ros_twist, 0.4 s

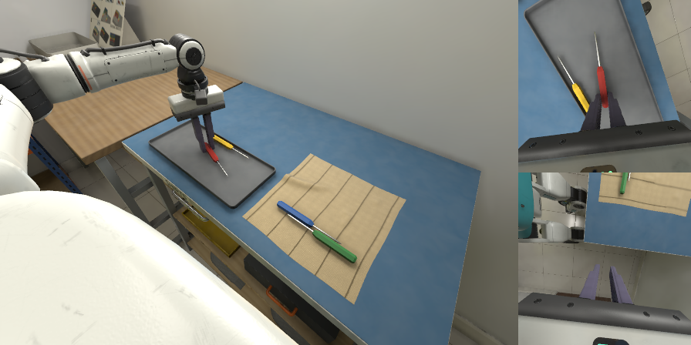R 347 -212 938, 0 1 -100, 100 -7 0, 24. L 455 480 818, 0 0 -100, -93 37 0, 16. Base. Camera 135 48 1234, 56 41 -72, 60 -80 0

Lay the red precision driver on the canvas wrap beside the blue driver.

right_twist: {linear: {x: 0.000, y: 0.000, z: 0.000}, angular: {x: 0.00, y: 0.00, z: 0.00}}
right_gripper: {position: 0.024}
left_twist: {linear: {x: -0.006, y: -0.061, z: 0.124}, angular: {x: 0.00, y: 0.00, z: -0.05}}
left_gripper: {position: 0.001}
cmd_vel: {linear: {x: 0.000, y: 0.000}, angular: {z: 0.000}}
